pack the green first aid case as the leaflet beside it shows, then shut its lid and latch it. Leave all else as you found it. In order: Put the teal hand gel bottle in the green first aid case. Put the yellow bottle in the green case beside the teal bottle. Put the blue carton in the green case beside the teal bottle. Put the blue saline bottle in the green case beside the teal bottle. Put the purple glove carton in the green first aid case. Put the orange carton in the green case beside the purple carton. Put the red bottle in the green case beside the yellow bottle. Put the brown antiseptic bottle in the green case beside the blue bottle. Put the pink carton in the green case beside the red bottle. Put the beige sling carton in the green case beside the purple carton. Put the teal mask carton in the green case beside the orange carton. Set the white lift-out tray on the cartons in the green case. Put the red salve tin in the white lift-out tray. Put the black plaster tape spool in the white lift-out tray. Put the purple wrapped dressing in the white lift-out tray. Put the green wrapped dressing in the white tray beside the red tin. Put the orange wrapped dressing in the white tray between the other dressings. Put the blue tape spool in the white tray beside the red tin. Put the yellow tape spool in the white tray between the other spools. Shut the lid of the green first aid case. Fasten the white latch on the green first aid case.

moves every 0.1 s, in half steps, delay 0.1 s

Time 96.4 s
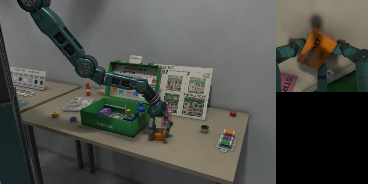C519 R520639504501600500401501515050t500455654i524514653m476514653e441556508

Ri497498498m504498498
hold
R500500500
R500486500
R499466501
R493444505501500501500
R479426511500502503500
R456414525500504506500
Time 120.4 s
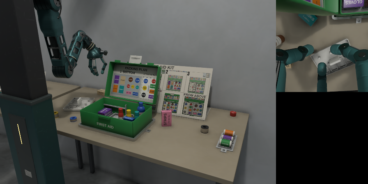C519 R437590619509600496413506451037t500473652i523513652m477513652e402568558

R555514614508480513500
R561520611504472511500
R562528607501468508500
R559536599503470504500
R547546579502476502500
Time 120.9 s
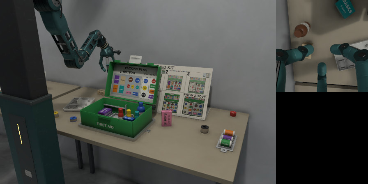C519 R450595645501600499425500434037t500473652i523513652m477513652e414558578

R534552555502484502500
R519550527
R508540509
R502524500
hold
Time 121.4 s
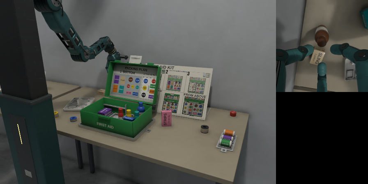C519 R456606655499600500431499427037t500473652i523513652m477513652e417555582

hold
hold
R506518499
R512536498500498500500
R510544498
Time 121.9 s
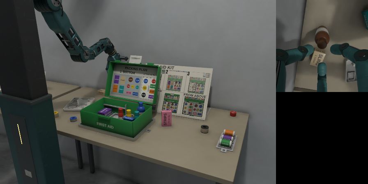C519 R457609655500600500431500427037t500473652i523513652m477513652e417555582

R504540499
R500534500
R500526500
R500514500
hold
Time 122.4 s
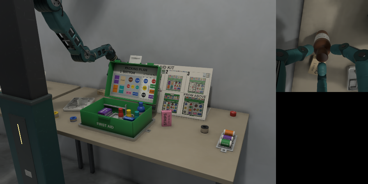C519 R458617655499600500432500427037t500473652i523513652m477513652e418555582

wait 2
Rt500502500i498499500m502499500
Rt500504500i496498500m504498500
hold
Rt500504500i496498500m504498500
Rt500504500i496498500m504498500
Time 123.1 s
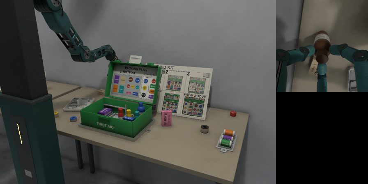C519 R458618655500600500432500427030t500477652i520512652m480512652e418555582

Ri496498500m504498500
Rt500504500i496498500m504498500
Rt500504501i496498500m504498500
Ri496497500m502499500
Rt500501499i497498498m503498498
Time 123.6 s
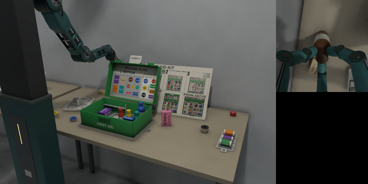C519 R458618655500600500432500427020t500482653i516509653m484509653e418555582

Rt500505497i491495495m510494495
Rt500510494i486492491m515491491
Rt500508496i489494494m512493494
hold
hold
